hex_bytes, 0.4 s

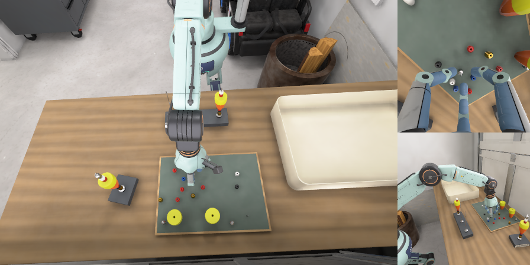R -43 637 183, 0 99 -15, -88 -7 -47, 32, tips 0 -24 146, 21 12 147, -21 12 147. Base. Camera 689, -3 89 46, 100 4 0

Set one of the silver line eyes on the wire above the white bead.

7FF80890C800800800E8280083E8027D47DE7FE8387E07FE800800800
